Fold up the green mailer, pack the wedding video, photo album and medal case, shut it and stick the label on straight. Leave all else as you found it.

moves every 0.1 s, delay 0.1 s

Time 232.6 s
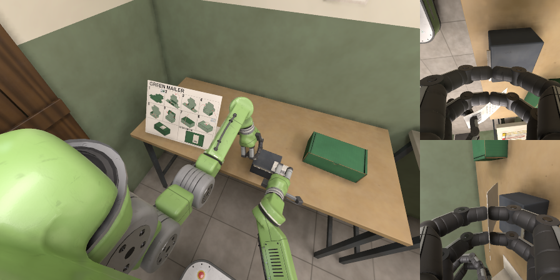C550 R573664344547537580481593468000t518492630i518504629m482505630r482493631e548645217 L548665366535593489551491585000t518508630i518495630m482494630r482506630e488621307

hold
B502499500
Ri500489493r500517488 B507494500
R500500499 B515487500
B523481501
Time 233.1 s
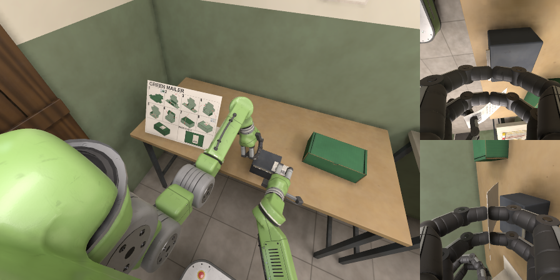C550 R573664344548537580481593468000t518492630i518504629m482505630r482493631e549645218 L549664366535593489551491585000t518508630i518495630m482494630r482506630e489621308

B530475501
B536470501
B541465501
B545462501
B548460501
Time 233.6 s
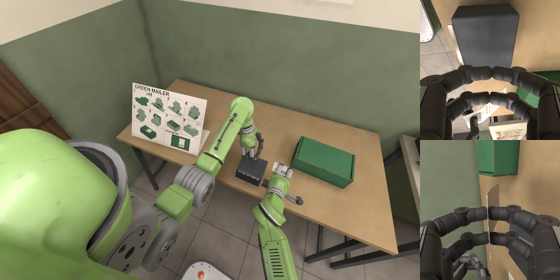C550 R573665344548537580481593468000t518492630i518504629m482505630r482493631e549645217 L549665366535593489551491585000t518508630i518495630m482494630r482506630e489621308

B551458501
B552457502
B551457502
Lr500498499 B549458501
B547460501
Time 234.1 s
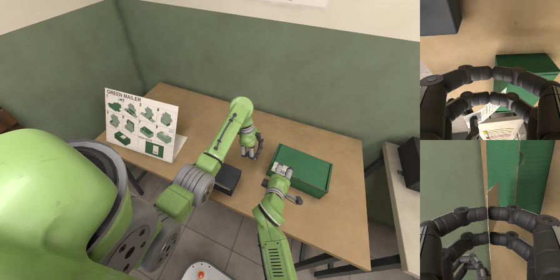C550 R573665344548537580481593468000t518492630i518504629m482505630r482493631e548645217 L548665366535593489551491585000t518508630i518495630m482494630r482506630e488621307

Rm500489494r500517487 B543464501
B538469501
B532473501
B526478501
B519484500
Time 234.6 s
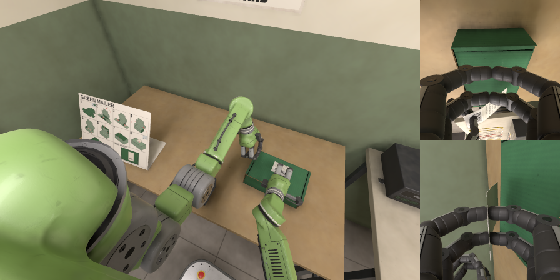C550 R572665344547537580481593468000t518492630i518504629m482505630r482493631e547645216 L548665366534593489551491585000t518508630i518495630m482494630r482506630e486621307

B511491500
hold
hold
hold
hold
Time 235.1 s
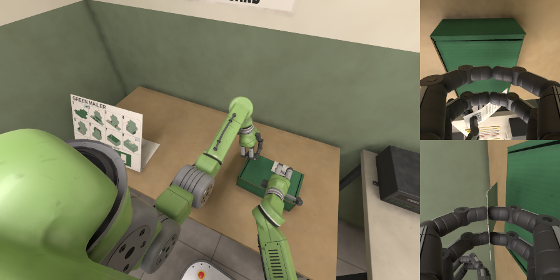C550 R572664344548537580481593468000t518492630i518504629m482505630r482493631e547645216 L548665365534593489551491585000t518508630i518495630m482494630r482506630e487621307

hold
hold
hold
hold
L498498498
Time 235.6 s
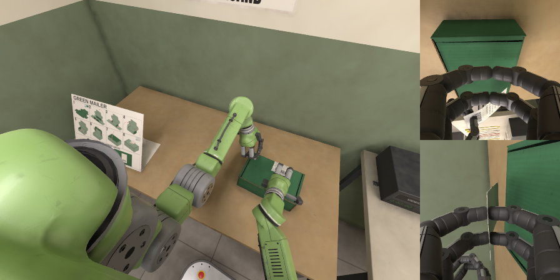C550 R573665344548537580481593468000t518492630i518504629m482505630r482493631e548645217 L548665366534593489551491585000t518508630i518495630m482494630r482506630e488621307

hold
R499501500r500517486 L502500499500500501500
R499507502 L510502499500500504500
R499511504 L519503499500500507500
R499514504 L529505498499500510500
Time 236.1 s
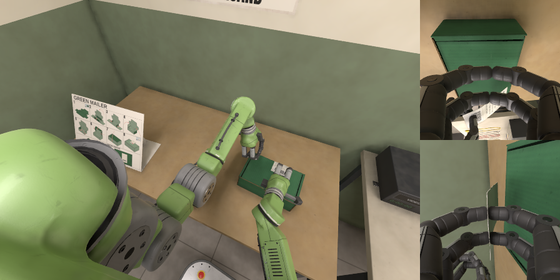C550 R573666345548537580481593468000t518492630i518504629m482505630r482493630e548645218 L550665366532594489552492585000t518508630i518495630m482494630r482506630e490620308

R498514503500501500500 L536507498499499513500
R498512500 L540507498500499514500
R498509498 L539508496500499514500
R498508497 L535510493501500512500
R498506498 L528512492502500509500
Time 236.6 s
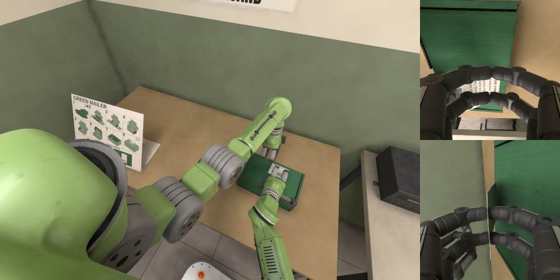C550 R572673346549537579481593468000t518492630i518504629m482505630r482493630e548645219 L568670365509599487551507586000t518508630i518495630m482494630r482506630e510606316

L519514490503500507500
L513515489504500504500
R499499499 L508514490505500502500
L504512492504501501500e503507493
L501511495503501500500
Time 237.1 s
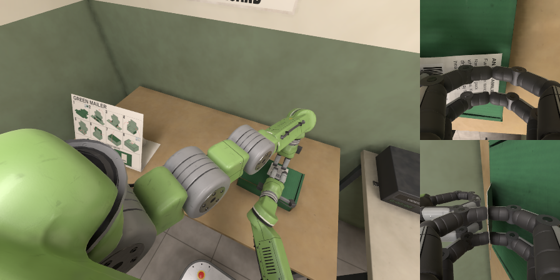C550 R571675345548537579481593468000t518492630i518504629m482505630r482493630e547646219 L578678360497600492550509586000t518508630i518495630m482494630r482506630e524593317

L501510497503500499500
L501508499504499498500
L498508499504500498500
Ri500490494m500489495r500518485 L497507498503500498500
L497506497502500498500
